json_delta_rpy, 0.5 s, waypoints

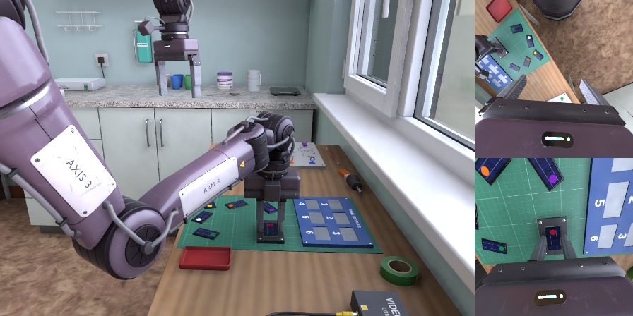R 558 -149 20, 0 0 -100, 70 -71 0, 30. L 540 147 271, -2 -7 -100, -13 99 -7, 110. Camera 40 -611 417, 64 70 -33, 74 -67 0

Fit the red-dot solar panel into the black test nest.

{"right": {"position": {"x": 0.7, "y": 0.6, "z": 2.7}, "rotation": {"roll": 0.0, "pitch": 0.1, "yaw": 0.0}, "grip": 0.25}, "left": {"position": {"x": 0.3, "y": 0.0, "z": -0.3}, "rotation": {"roll": 0.1, "pitch": 0.0, "yaw": 0.0}}}
